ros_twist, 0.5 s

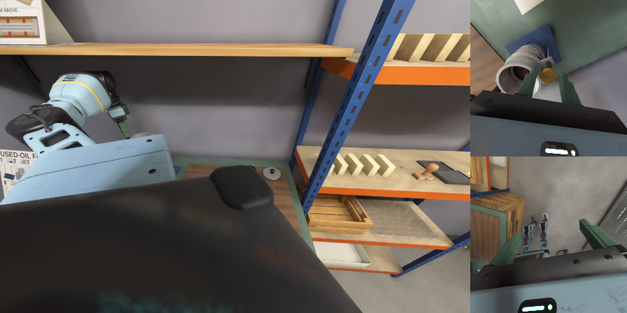R 431 -259 483, 0 -1 -100, 0 -100 1, 110. L -84 836 257, 0 0 -100, -30 95 0, 41. Base. Head 64 38. Camera 84 78 599, 34 71 -62, 90 -44 0

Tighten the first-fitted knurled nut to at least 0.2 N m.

right_twist: {linear: {x: 0.000, y: 0.000, z: 0.000}, angular: {x: 0.00, y: 0.00, z: 0.00}}
right_gripper: {position: 0.110}
left_twist: {linear: {x: 0.058, y: -0.040, z: 0.055}, angular: {x: 0.00, y: 0.00, z: 0.07}}
left_gripper: {position: 0.041}
cmd_vel: {linear: {x: 0.000, y: 0.000}, angular: {z: 0.000}}
head: {pan: 0.00, tilt: 0.00}
